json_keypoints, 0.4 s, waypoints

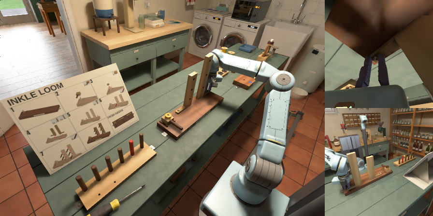R 512 -234 53, -1 3 -100, 49 87 2, 17. Camera 140 576 601, 51 -57 -65, -72 -70 5
{"arm": {"points": [513.7, -237.0, 172.9, 503.6, -249.7, 52.6, 521.4, -217.7, 53.3]}}

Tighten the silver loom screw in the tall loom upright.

{"arm": {"points": [508.6, -235.5, 173.1, 512.8, -249.6, 52.6, 502.0, -214.7, 53.7]}}
